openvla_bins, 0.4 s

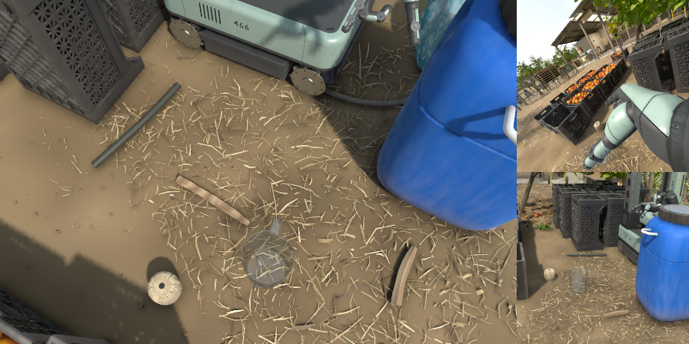R 208 -239 686, -20 98 7, -98 -20 6, 71, tips 15 -12 123, 15 105 124, 6 43 76, -10 39 69. Camera 1040, 0 -42 -91

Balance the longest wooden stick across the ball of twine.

100 158 145 124 101 130 174 128 129 128 128 127 128 128 128 128 128 128 128
